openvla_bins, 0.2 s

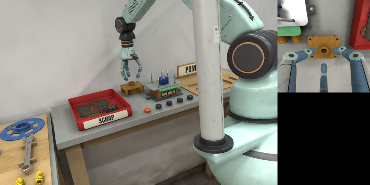R -40 -85 1065, 9 92 38, -99 3 17, 52, tips 0 -33 147, 30 17 146, -29 17 146. Base. Camera 408, -9 -92 -38

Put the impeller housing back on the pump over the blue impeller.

129 140 133 128 128 128 79 128 131 128 126 127 128 130 127 128 128 128 128
